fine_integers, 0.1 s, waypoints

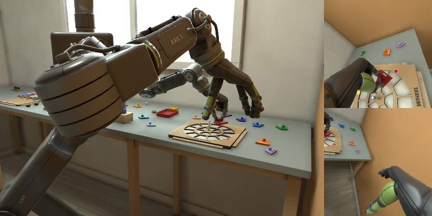R 352 -350 222, 1 1 -100, 100 -1 1, 96, tips 15 -12 123, 21 106 124, 4 106 125, -13 107 122, -28 104 102. L 539 42 89, 2 -8 -100, -97 24 -4, 0, tips 16 -36 125, 16 -58 125, 7 -45 63, -10 -43 56, -22 -41 51. Base. Camera 51 -859 372, 25 94 -23, 97 -25 0
35243,-34955,22181,22269,22123,187,9600,1497,-1205,12306,2111,10565,12424,396,10632,12532,-1253,10668,12163,-2814,10436,10223,53895,4233,8871,19080,-24437,1173,43,1567,-3622,12451,1637,-5833,12527,658,-4497,6321,-1010,-4290,5574,-2183,-4135,5104,0,0,0

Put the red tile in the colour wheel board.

35231,-34862,22217,22216,22211,-22,9600,1492,-1200,12307,2112,10562,12425,393,10631,12533,-1256,10666,12164,-2816,10434,10224,54247,2871,7160,18811,-24721,917,5,1705,-4518,12205,1756,-4975,12233,656,-4496,6307,-1041,-4235,5588,-2111,-4043,5179,28,-12,-1
